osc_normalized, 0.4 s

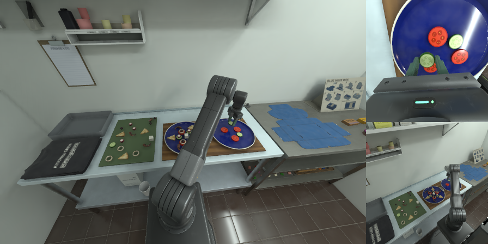R 563 -468 80, 0 1 -100, -98 -18 0, 41. Base. Head -7 42. Camera -85 -13 718, 74 -9 -67, -12 -99 0

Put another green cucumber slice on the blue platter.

[0.004, -0.012, 0.000, 0.000, 0.000, 0.000, 0.29, 0.000, 0.000, 0.000, 0.000, 0.000]
